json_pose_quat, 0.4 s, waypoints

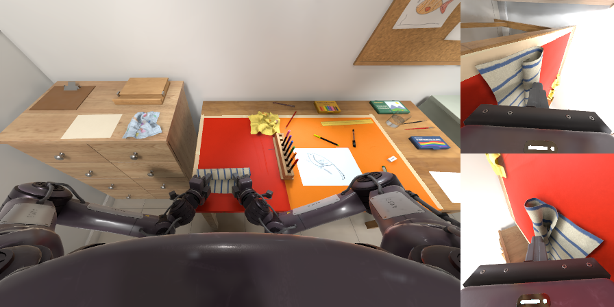R 423 -23 785, 83 32 -45, -47 -1 -88, 0. L 422 96 785, 84 -30 -46, 48 0 88, 0. Base. Head 0 56. Camera 125 1 1410, 56 0 -83, 0 -100 0
{"right": {"position": [0.423, -0.023, 0.785], "rotation": [0.455, -0.660, 0.538, -0.262], "gripper": 0.000}, "left": {"position": [0.422, 0.096, 0.785], "rotation": [0.448, 0.655, 0.548, 0.263], "gripper": 0.000}, "base": [0.000, 0.000, 0.000], "head": [0.000, 0.977]}

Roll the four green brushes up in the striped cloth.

{"right": {"position": [0.398, -0.023, 0.785], "rotation": [0.447, -0.663, 0.544, -0.254], "gripper": 0.004}, "left": {"position": [0.397, 0.095, 0.784], "rotation": [0.442, 0.658, 0.554, 0.255], "gripper": 0.002}, "head": [-0.003, 0.977]}
